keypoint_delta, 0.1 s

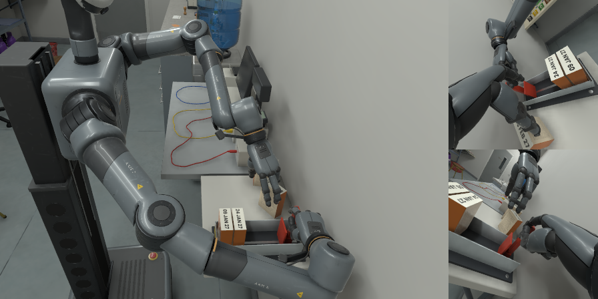R 233 638 524, 2 91 42, 6 -42 91, 0, tips 35 78 94, 30 110 120, 6 40 65, -13 38 60. L 145 587 646, 16 99 6, -41 1 91, 96, tips 17 13 122, 29 -105 124, 6 -107 125, -13 -40 67. Camera 747, 4 58 81, 100 -6 0

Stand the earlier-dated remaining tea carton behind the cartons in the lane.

R501500500500500501501500501t500500500i500500501m500499500r500500500 L522507529502492513532495529t500499500i500500500m500500500r500500500
